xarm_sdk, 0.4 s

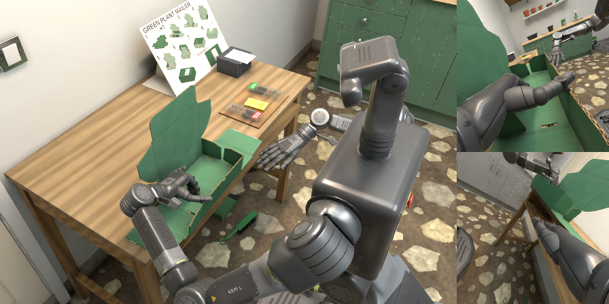R 314 -271 760, 14 31 -94, 40 85 34, 29, tips 55 104 74, 26 141 100, 5 153 102, -18 144 98, -40 122 85. L 454 65 859, -26 -41 -87, -19 91 -37, 14, tips 108 -30 72, 21 -57 126, 4 -61 125, -12 -66 121, -39 -120 89. Base. Camera -45 657 1767, 39 -61 -69, -85 -53 0
right.set_servo_cartesian([313.9, -270.7, 759.7, 160.3, -0.2, 154.7])
right.set_gripper_position(253)
right.move_thumb(55.2, 103.8, 74.3)
right.move_index(26.1, 141.3, 99.8)
right.move_middle(4.7, 153.5, 102.0)
right.move_ring(-17.6, 144.5, 97.9)
right.move_little(-40.1, 122.5, 85.4)
left.set_servo_cartesian([454.2, 64.5, 859.2, -156.9, -18.3, -175.9])
left.set_gripper_position(124)
left.move_thumb(108.3, -29.8, 71.6)
left.move_index(20.7, -57.2, 125.6)
left.move_middle(3.6, -60.5, 125.1)
left.move_ring(-12.5, -65.5, 121.3)
left.move_little(-38.8, -120.1, 88.7)
base.move(0.0, 0.0, 0.0)

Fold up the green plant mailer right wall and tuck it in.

right.set_servo_cartesian([350.4, -260.0, 795.5, 158.1, 0.0, 150.5])
right.set_gripper_position(259)
right.move_index(26.6, 144.2, 95.4)
right.move_middle(4.7, 153.6, 101.9)
right.move_little(-40.0, 122.9, 84.7)
left.set_servo_cartesian([454.2, 64.2, 849.3, -155.9, -19.8, -176.4])
left.set_gripper_position(135)
left.move_thumb(105.1, -28.9, 78.0)
left.move_index(20.7, -57.1, 125.6)
left.move_middle(3.7, -60.7, 125.2)
left.move_ring(-12.4, -65.9, 121.9)
left.move_little(-39.0, -119.8, 88.8)
base.move(0.1, 0.1, 0.0)
